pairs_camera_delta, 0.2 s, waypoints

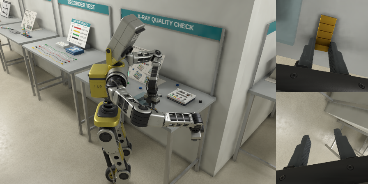R 319 244 1318, 18 50 85, 2 -86 50, 45. L 99 129 1731, 0 87 49, 77 32 -56, 26. Base. Camera 984, 0 -87 -49

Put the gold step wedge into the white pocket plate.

R: position x=+0 y=+0 z=+0 | L: position x=+0 y=-3 z=-1 grip=-25 | base forward=+0 left=+0 turn_left=+0.0
